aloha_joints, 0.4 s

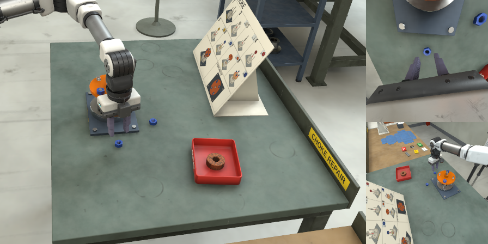R joints -17 96 96 105 85 82 -2, 647 -284 62, 0 0 -100, 100 8 0, 36. Torso joints 662. Base. Camera 323 -1219 896, 39 68 -62, 90 -43 10
[-0.297, 1.684, 1.676, 1.825, 1.484, 1.439, -0.031, 0.32, 0.662, 0.000, 0.000, 0.000]

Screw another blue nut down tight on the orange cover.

[-0.295, 1.666, 1.698, 1.824, 1.507, 1.422, -0.026, 0.32, 0.662, 0.000, 0.000, 0.000]
